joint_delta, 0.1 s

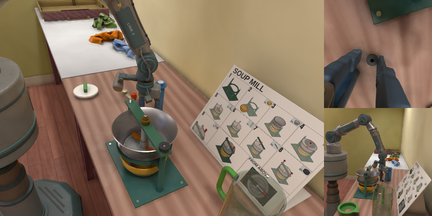R joints 39 58 97 0 25 -73, 467 -358 792, 0 0 -100, -55 83 0, 43. Torso joints 256. Camera -125 -855 1413, 66 45 -60, 61 -79 8

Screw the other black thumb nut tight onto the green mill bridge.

R499500503495494505460
